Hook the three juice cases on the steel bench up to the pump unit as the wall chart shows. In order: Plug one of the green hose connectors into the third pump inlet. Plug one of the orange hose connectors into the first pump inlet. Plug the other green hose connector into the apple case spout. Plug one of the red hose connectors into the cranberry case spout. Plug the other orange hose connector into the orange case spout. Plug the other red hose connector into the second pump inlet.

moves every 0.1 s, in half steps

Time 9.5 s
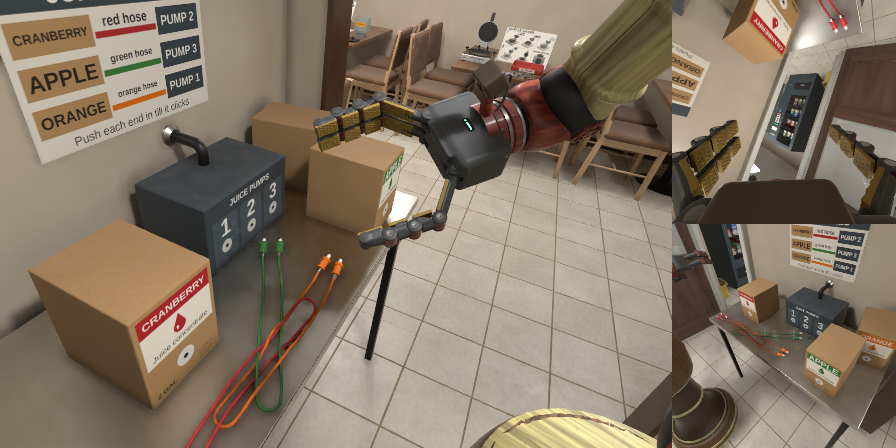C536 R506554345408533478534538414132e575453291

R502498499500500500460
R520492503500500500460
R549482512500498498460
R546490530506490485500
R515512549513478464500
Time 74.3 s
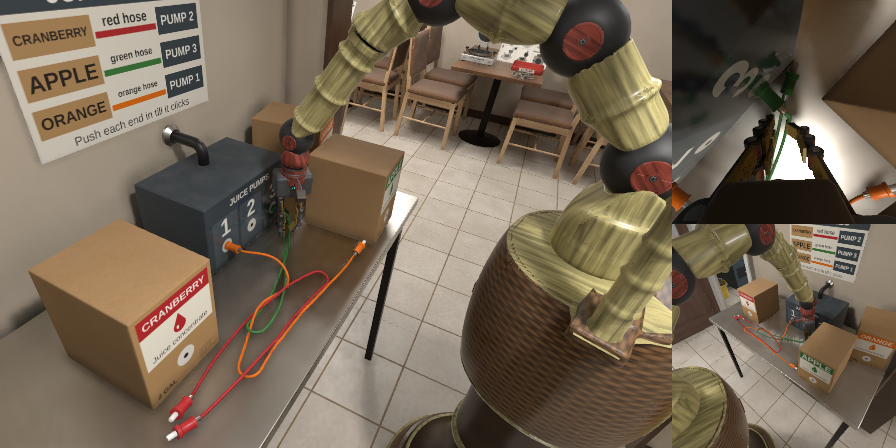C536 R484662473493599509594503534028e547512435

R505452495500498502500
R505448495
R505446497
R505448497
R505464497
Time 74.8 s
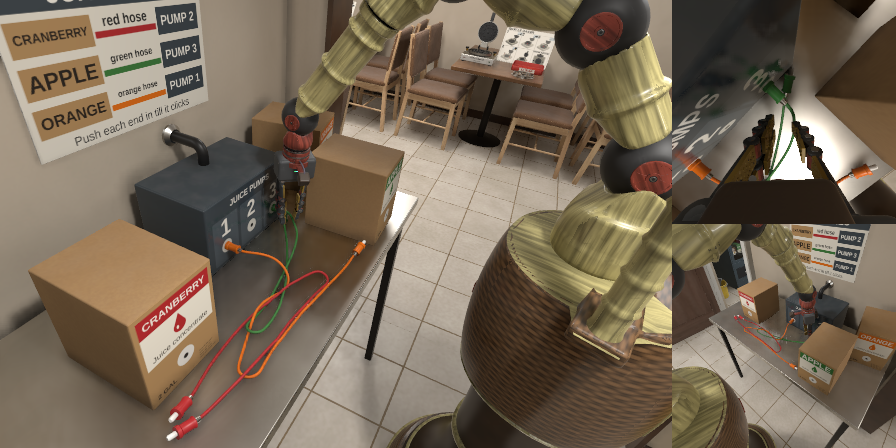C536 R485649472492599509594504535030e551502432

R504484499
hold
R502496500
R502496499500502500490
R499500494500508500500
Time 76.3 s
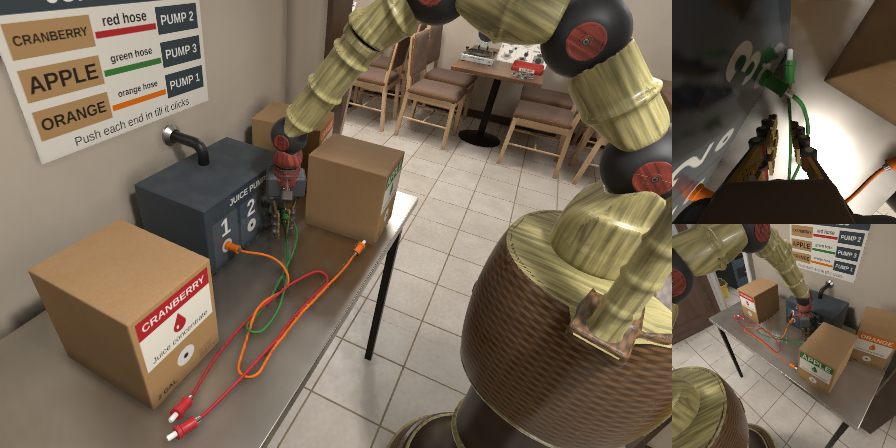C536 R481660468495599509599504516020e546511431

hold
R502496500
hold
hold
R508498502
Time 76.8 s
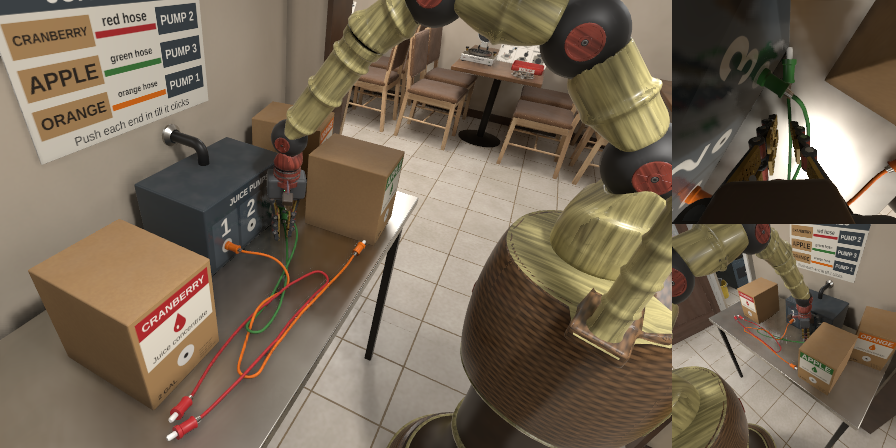C536 R481661468495599509599504516020e545512431

R514500503
R514502501
R510504500
R506506501
R504506501
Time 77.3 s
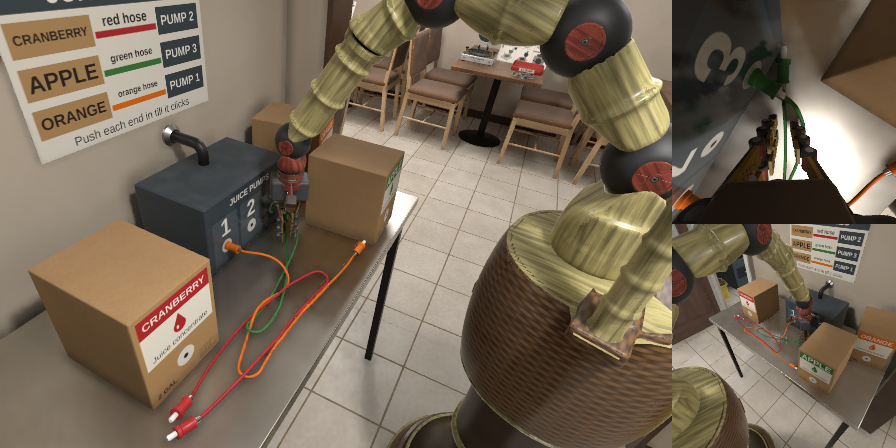C536 R483663468495599509599504516020e546512432

R502502500
hold
hold
hold
R502500500
R502502500
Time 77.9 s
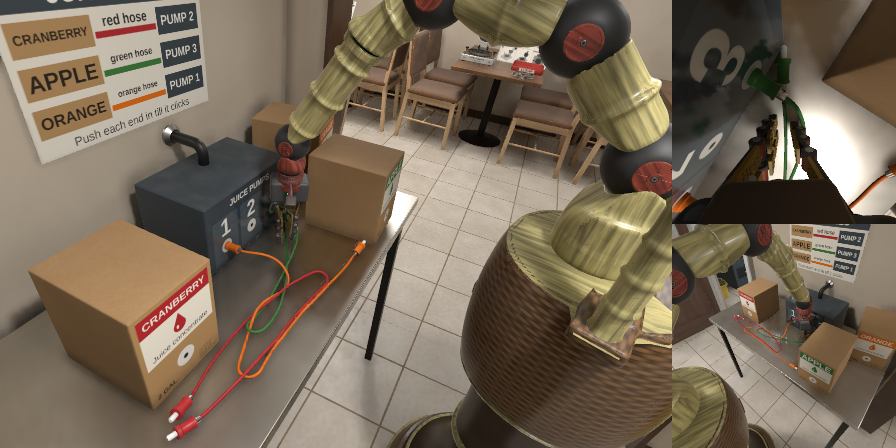C536 R483664468495599509599504516020e545513432

R504504501
R504504501
R504506501
R504496501
hold
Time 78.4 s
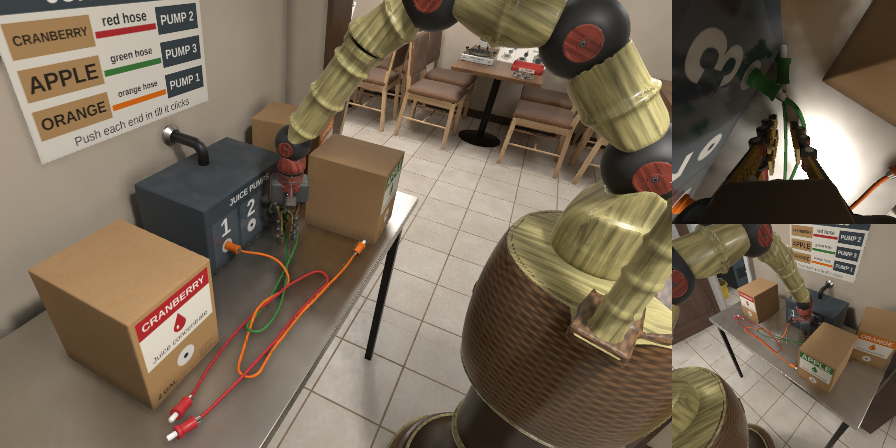C536 R483664469495599509599504516020e545514432

hold
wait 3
R504498499500500500480
hold
hold
hold
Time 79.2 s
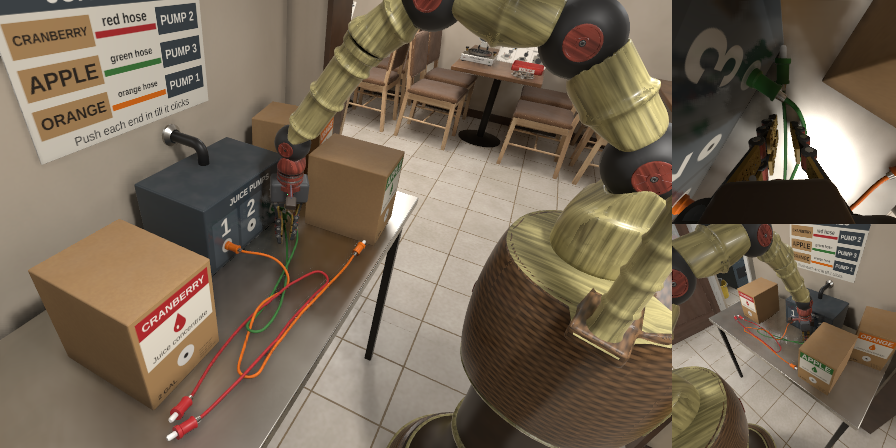C536 R483664468495599509599504516018e545513432

hold
hold
R502496500
hold
hold
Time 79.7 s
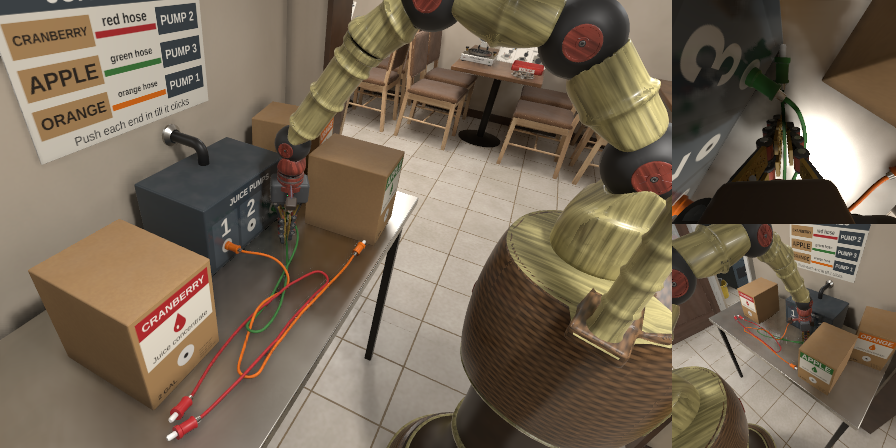C536 R483665468495599509599504516005e545514432

hold
hold
hold
R506488483504494501500
R513482464510488502500
R519482445516480504500
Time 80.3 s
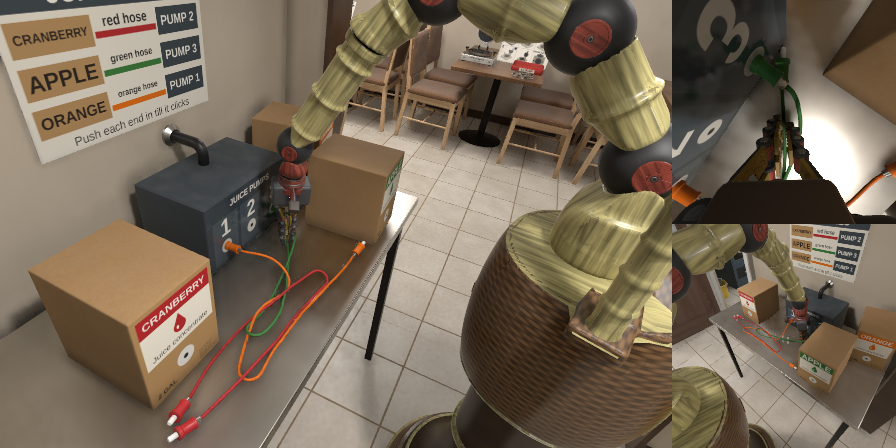C536 R484663464493599513598504522005e546511429

R524490436515472506500
R521496445513460505500
R517498463511450505500
R515498481507446506500
R513498489505446505500
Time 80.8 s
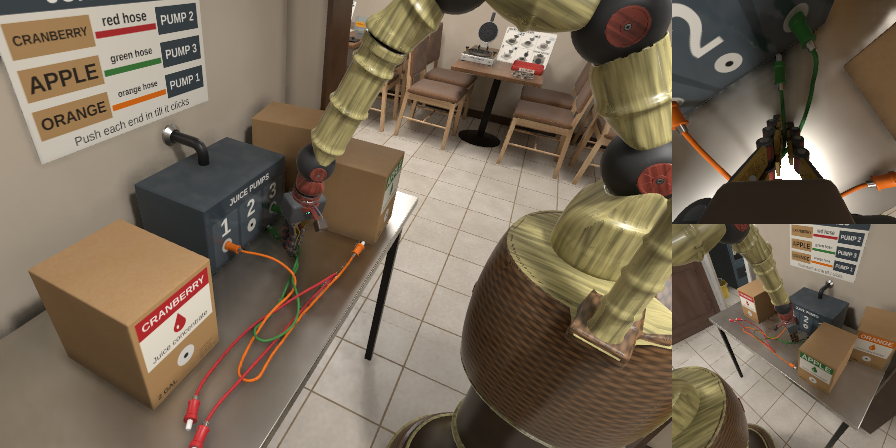C536 R488662453481596519580505559005e550505421

R514498491505446505500
R513498491505448505500
R511498490503454505500
R510498492501462504500
R510498492501470504500
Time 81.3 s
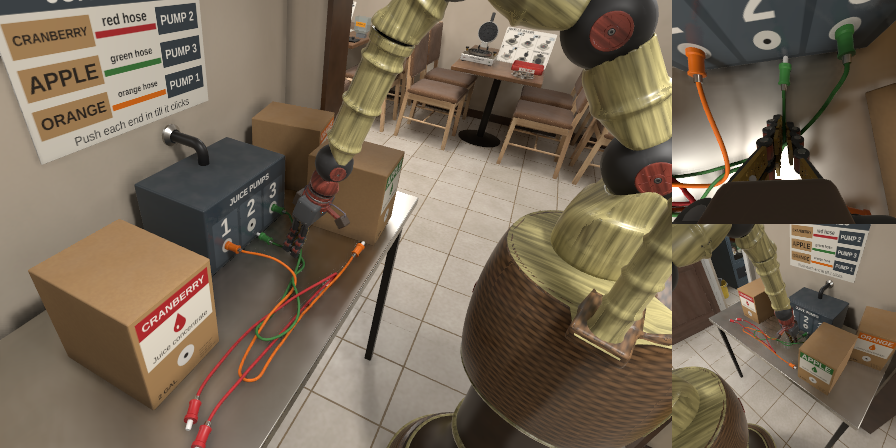C536 R489662452471595512551505586005e549501425

R510500492501476504500
R510498494501486502500
hold
hold
hold
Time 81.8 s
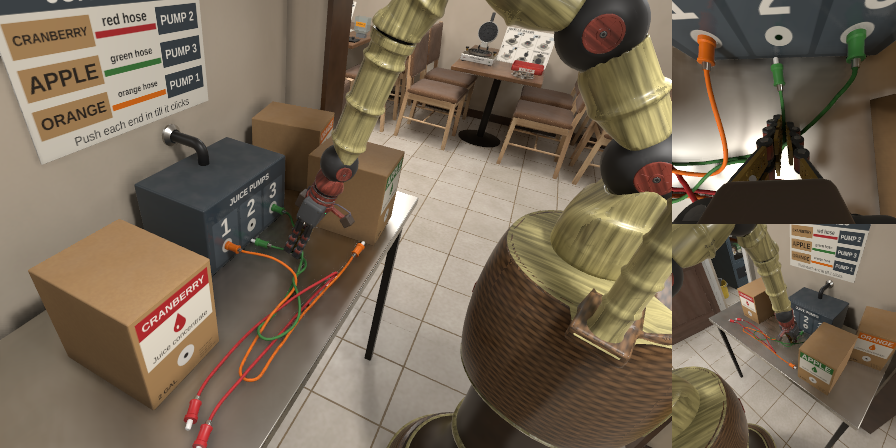C536 R490662451468594510541505591005e549501427

hold
hold
hold
R505498497500500500539
hold
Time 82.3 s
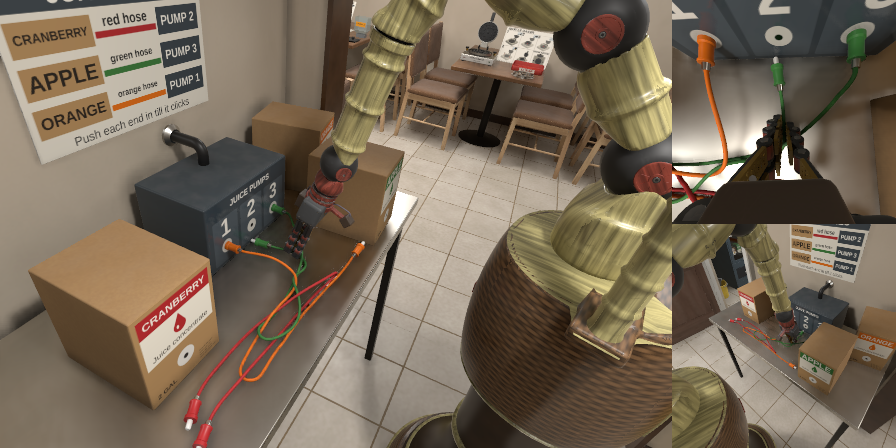C536 R490662451468594510541505591005e549501427

hold
hold
hold
hold
hold
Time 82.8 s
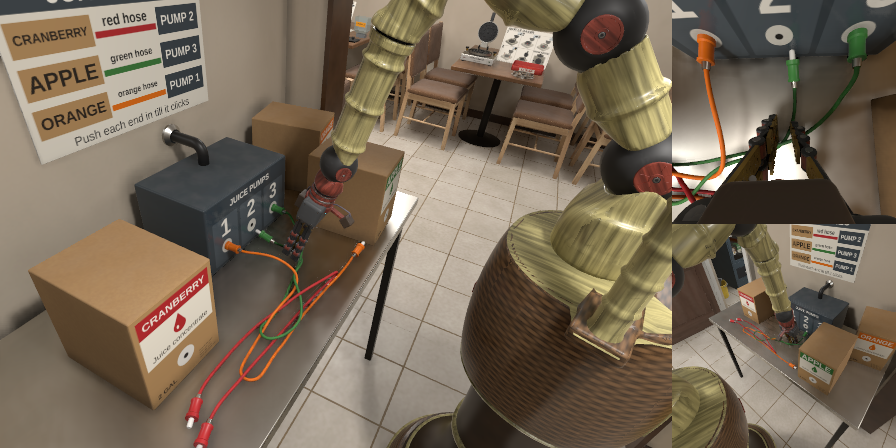C536 R490663451468594510541505591024e549501427

hold
hold
hold
hold
hold
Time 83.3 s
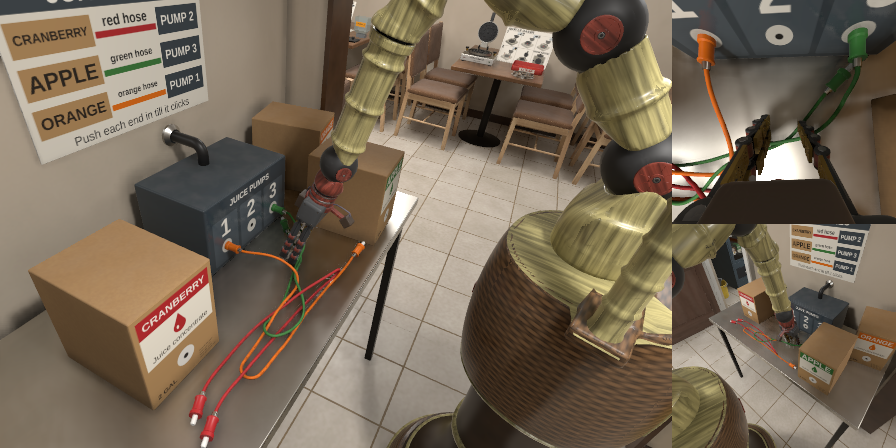C536 R490663451468594510541505591044e549501427

hold
hold
hold
hold
R497496503500498502500
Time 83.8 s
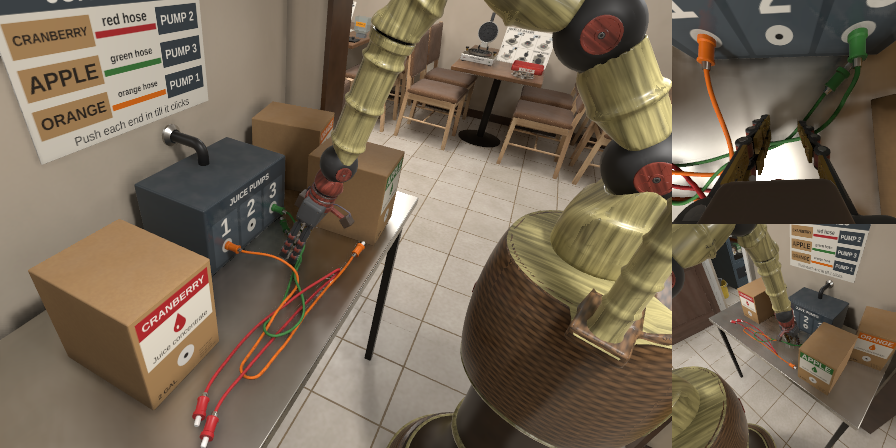C536 R490663451468594509541505591044e549501427

R479496509500494502500
R463498516500492502500
R457500516499490504500
R457500516501490504500
R457494516501490504500
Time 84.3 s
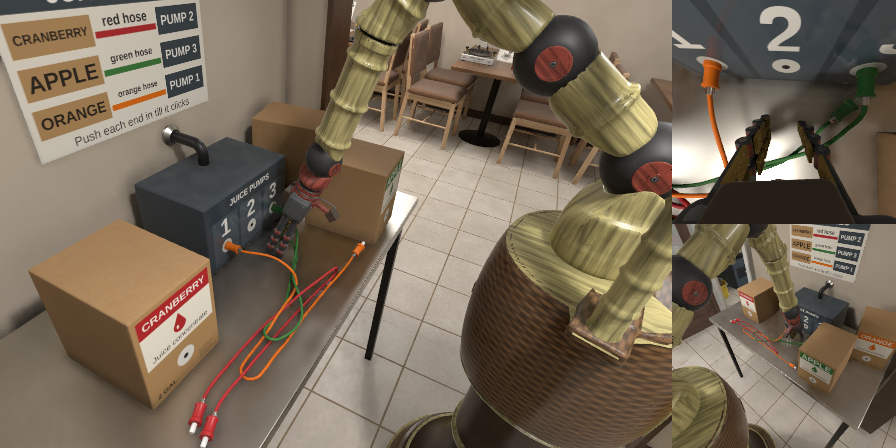C536 R479663455465594507533506594044e544503431

R459494515499490504500
R459496517499490504500
R467498517500492502500
R484498508
hold
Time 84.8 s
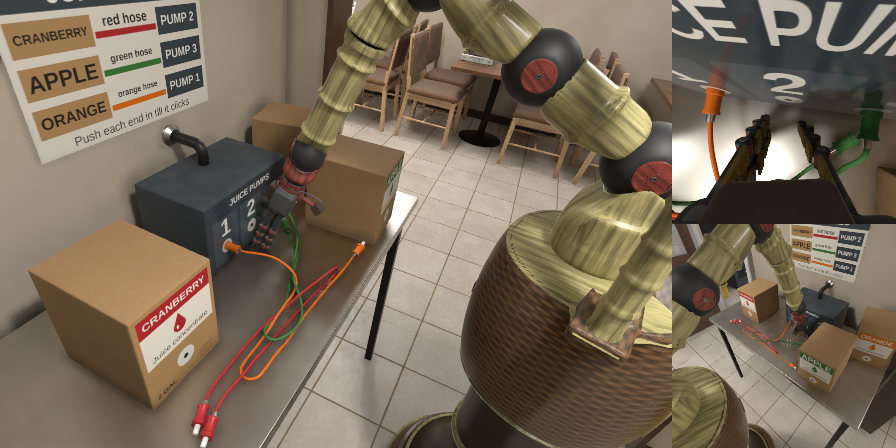C536 R470663459464593504527507596044e542507433

hold
hold
R506498499
hold
hold
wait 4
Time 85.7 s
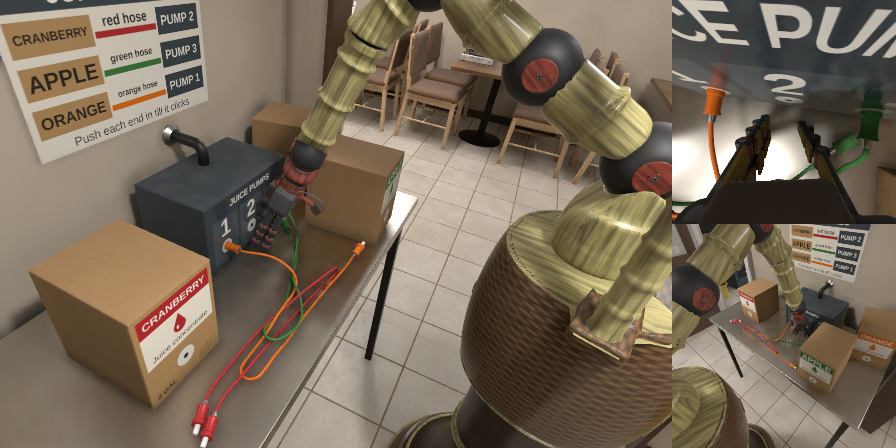C536 R470662459463593504527507596044e542507433

R517480496502502500474
R526462494506504501500
R535456490512506501500
R544466486518510500500
R551472485521514499500
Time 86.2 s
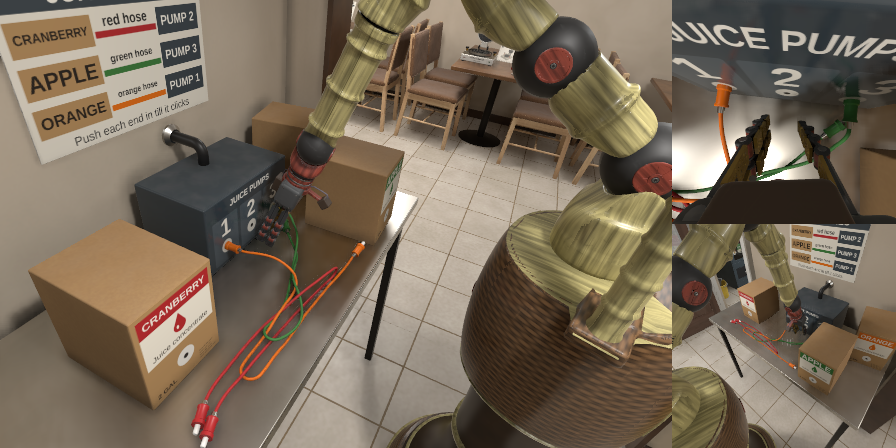C536 R474655458464593510531501595044e546498427

R561478486520520494500
R556476491516524494500
R539484499507522489500e485484486
R523498506496518489500e473496508
R510502511492516490500
